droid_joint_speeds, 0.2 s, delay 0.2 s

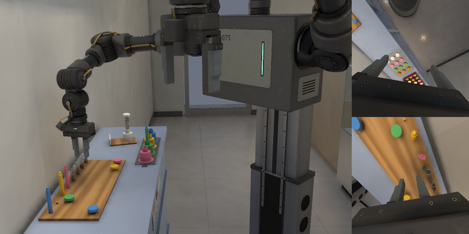R joints 84 65 -107 95 -68 -4 -92, 450 -500 138, 0 0 -100, 53 -85 -1, 30. L joints 137 15 -133 78 -75 50 142, 576 236 524, 0 0 -100, 0 100 0, 110. Torso joints 905. Base. Camera 1051 741 657, -63 -73 -28, -75 66 -3

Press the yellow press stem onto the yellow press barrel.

[-0.03, -0.47, 0.00, -0.63, 0.01, 0.07, -0.11, 0.73, 0.01, 0.02, 0.02, 0.04, 0.00, -0.01, 0.02, 0.00, 0.000, 0.000, 0.000, 0.00]
